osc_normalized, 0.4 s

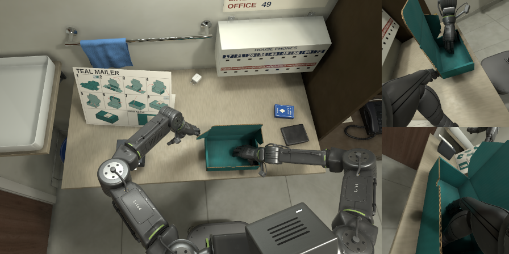R 450 -81 816, -1 -3 -100, 54 84 -4, 81, tips 13 -7 103, 18 89 104, 3 89 105, -11 90 102, -23 87 86. L 512 191 949, -24 29 -93, -30 89 35, 81, tips 13 31 89, 15 -109 90, 3 -111 91, -10 -111 88, -26 -104 71. Base. Camera 110 182 2052, 39 -2 -92, -7 -100 -1

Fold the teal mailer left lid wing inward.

[0.000, 0.000, 0.000, 0.000, 0.000, 0.000, -1.00, 0.006, -0.005, -0.001, 0.000, 0.000, 0.000, 0.000, 0.006, -0.004, 0.000, 0.000, 0.000, 0.000, 0.000, 0.000, -0.124, -0.221, 0.001, 0.053, -0.125, 0.336, -1.00, 0.000, 0.000, 0.000, 0.015, -0.005, 0.003, 0.000, 0.000, 0.000, 0.000, 0.000, 0.000, 0.000, 0.000, 0.000, 0.000, 0.000, 0.000]
